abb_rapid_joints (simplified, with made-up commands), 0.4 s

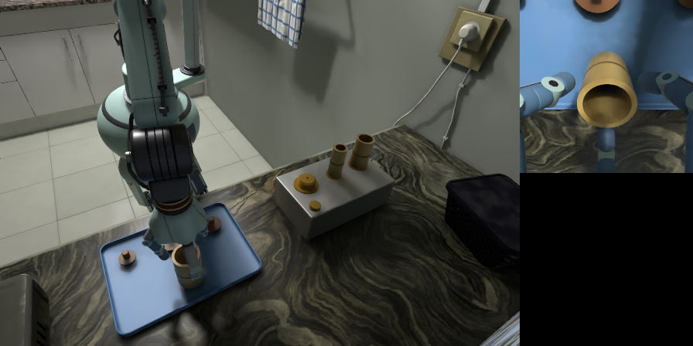R joints 30 40 83 4 52 -73, 487 -295 934, -1 0 -100, 76 65 -1, 65, tips 0 -40 147, 35 20 147, -36 21 146. Torso joints 290. Camera 806 -469 1453, -47 58 -67, 75 66 3
MoveAbsJ [30.5,39.9,82.5,4.2,52.3,-73.3], v10, fine, tool0;
g_MoveTo 65.1;
Set_thumb [0.0,-40.1,146.8];
Set_index [35.2,20.0,146.7];
Set_middle [-35.5,20.7,146.3];
Set_torso [289.6];

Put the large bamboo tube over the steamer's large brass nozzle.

MoveAbsJ [30.4,41.4,82.9,4.3,50.3,-73.4], v50, fine, tool0;
g_MoveTo 50.3;
Set_thumb [0.0,-31.8,146.8];
Set_index [27.7,15.9,146.7];
Set_middle [-29.3,17.1,146.3];
